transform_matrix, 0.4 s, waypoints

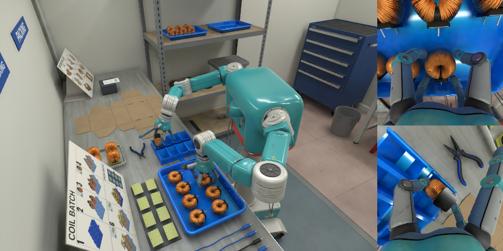R 541 15 854, 37 11 -92, 28 -96 0, 55, tips 0 -34 123, 99 0 106, 0 35 123, -92 0 113. L 356 292 829, -1 0 -100, 85 -53 -1, 68, tips 0 41 123, 41 0 123, 0 -41 123, -41 0 123. Base. Camera 510 957 1604, -11 -81 -58, -99 15 -2
right matrix: 0.887 0.282 0.367 0.541 0.260 -0.960 0.107 0.015 0.382 0.001 -0.924 0.854; gripper: 0.055; thumb: 0.000 -0.034 0.123; index: 0.099 0.000 0.106; middle: 0.000 0.035 0.123; ring: -0.092 0.000 0.113
left matrix: 0.534 0.846 -0.009 0.356 0.846 -0.534 0.003 0.292 -0.002 -0.009 -1.000 0.829; gripper: 0.068; thumb: 0.000 0.041 0.123; index: 0.041 0.000 0.123; middle: 0.000 -0.041 0.123; ring: -0.041 0.000 0.123
base: 0.000 0.000 0.000

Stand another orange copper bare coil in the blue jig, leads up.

right matrix: 0.886 0.281 0.368 0.541 0.260 -0.960 0.107 0.015 0.383 0.000 -0.924 0.850; gripper: 0.040; thumb: 0.000 -0.010 0.114; index: 0.099 0.000 0.105; middle: 0.000 0.001 0.108; ring: -0.093 0.000 0.111
left matrix: 0.534 0.846 -0.008 0.356 0.846 -0.534 0.003 0.292 -0.002 -0.008 -1.000 0.824; thumb: 0.000 0.040 0.123
